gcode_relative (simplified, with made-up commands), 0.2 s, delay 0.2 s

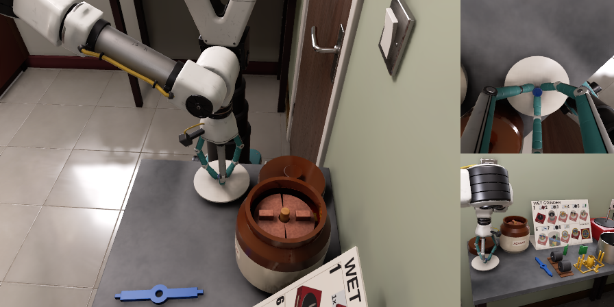R 395 76 34, 0 0 -100, -94 -34 0, 15, tips 0 -13 199, 12 7 200, -13 7 200. Camera 949 233 703, -68 -16 -72, -22 98 -2

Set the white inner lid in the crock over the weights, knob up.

G91 G1 X12.0 Y10.8 Z53.0 A-0.5 B0.1 C10.2 S0.2
